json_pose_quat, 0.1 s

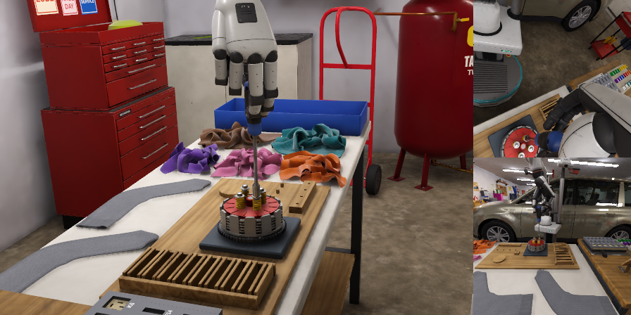R 602 157 306, 26 -21 -94, -71 62 -33, 36, tips 21 38 177, 34 95 178, 9 95 178, -14 57 94, -30 56 85. Base. Camera 11 933 506, 61 -74 -30, -78 -63 -4
{"arm": {"position": [0.602, 0.157, 0.306], "rotation": [0.074, -0.411, 0.896, -0.152], "gripper": 0.036, "thumb": [0.021, 0.038, 0.177], "index": [0.034, 0.095, 0.178], "middle": [0.009, 0.095, 0.178], "ring": [-0.014, 0.057, 0.094], "little": [-0.030, 0.056, 0.085]}, "base": [0.000, 0.000, 0.000]}

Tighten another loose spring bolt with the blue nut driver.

{"arm": {"position": [0.602, 0.158, 0.305], "rotation": [0.072, -0.410, 0.896, -0.152], "gripper": 0.028, "thumb": [0.021, 0.044, 0.177], "index": [0.034, 0.091, 0.178], "middle": [0.009, 0.090, 0.178], "little": [-0.030, 0.056, 0.084]}}
